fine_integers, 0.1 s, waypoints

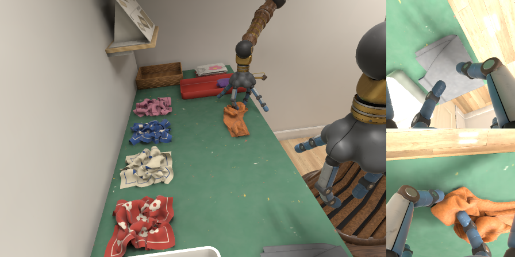R 519 -286 22, 8 7 -99, 74 67 11, 41, tips 0 -30 179, 146 0 158, 0 31 179, -143 0 160. L 502 555 239, 0 0 -100, -97 -24 0, 35, tips 0 27 179, 146 0 157, 0 -27 179, -146 0 158. Base. Camera 788 893 644, -1 -85 -52, -99 7 -10
51929,-28575,2203,12524,28252,1588,4148,0,-2972,17918,14556,-9,15780,-32,3135,17895,-14338,0,15998,50188,55485,23858,-24771,19320,-2,3477,0,2734,17871,14618,1,15741,-13,-2702,17860,-14579,21,15756,0,0,0

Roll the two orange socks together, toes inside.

52356,-28205,2203,12478,28214,1715,2595,0,-2045,17924,14588,-9,15752,-32,2338,17904,-14636,0,15769,50206,55507,23827,-24658,19423,-50,3490,0,2746,17852,14591,1,15751,-38,-2714,17876,-14554,22,15763,6,17,0
